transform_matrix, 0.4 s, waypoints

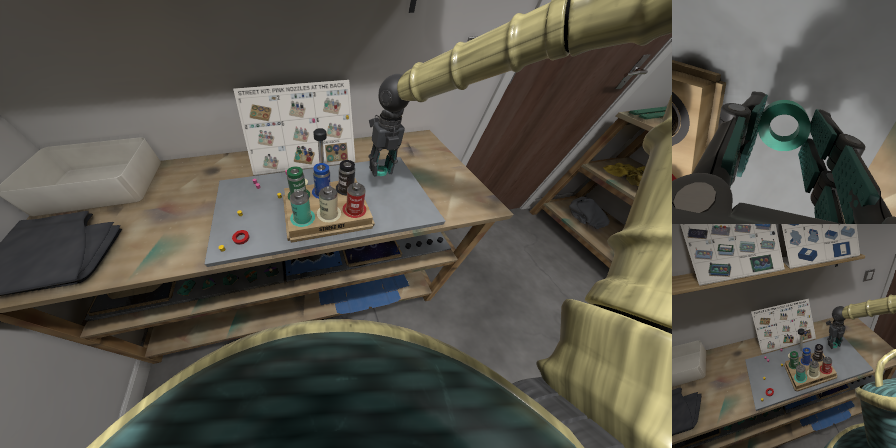R 767 -183 920, 1 0 -100, 18 -98 0, 43. Camera 128 -4 1378, 65 -2 -76, -4 -100 0
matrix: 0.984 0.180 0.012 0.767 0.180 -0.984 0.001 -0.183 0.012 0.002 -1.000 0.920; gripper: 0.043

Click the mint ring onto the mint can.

matrix: 0.984 0.180 0.010 0.739 0.180 -0.984 -0.002 -0.136 0.009 0.003 -1.000 1.002; gripper: 0.032
